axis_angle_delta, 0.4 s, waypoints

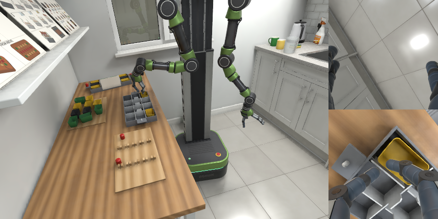R 6 -483 932, -7 4 -100, 56 83 -1, 21, tips 0 -14 146, 12 12 146, -12 37 147. L 195 383 596, 29 41 -87, -50 -71 -50, 126, tips 0 75 145, 12 -74 147, -12 -74 147. Base. Camera 1309 -353 1539, -85 3 -53, 10 99 -10

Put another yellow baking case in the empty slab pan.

right position: 0.0 0.0 0.5; rotation: 0.91 -0.41 0.08 0.1; gripper: 2.2; thumb: 0.0 0.0 0.0; index: 0.0 0.0 0.0; middle: 0.0 0.0 0.0
base: 0.0 0.0 0.0
